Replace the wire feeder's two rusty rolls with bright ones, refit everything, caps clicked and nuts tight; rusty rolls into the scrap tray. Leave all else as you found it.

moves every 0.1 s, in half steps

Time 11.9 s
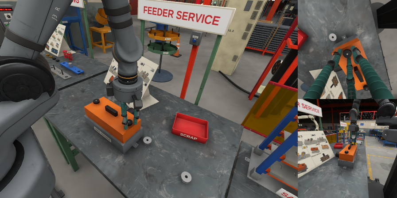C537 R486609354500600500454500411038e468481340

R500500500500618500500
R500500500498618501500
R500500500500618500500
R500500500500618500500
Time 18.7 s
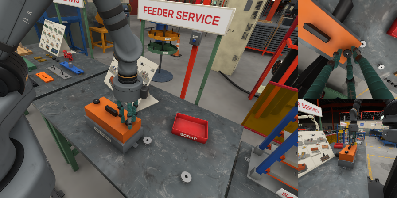C537 R486609354499600500580500560038e460484339

R500500500500616500500e488508497
R500500500499618498500
R500500500499618498500
R500500500500602500481
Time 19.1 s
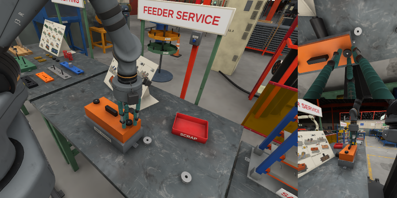C537 R486609354500600500597500475038e458486338

R500500500500518500500
R500500500500428500500
R500500500500388500500
R500500500500382500500
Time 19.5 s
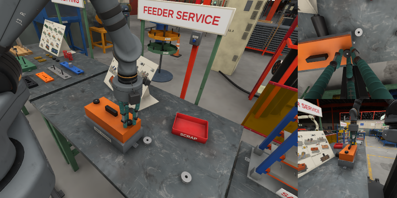C537 R487609354500600500600500504029e459485339

R500500500500382500500
R500500500499382498500
R500500500499382498500
R500500500500382500500e502496499
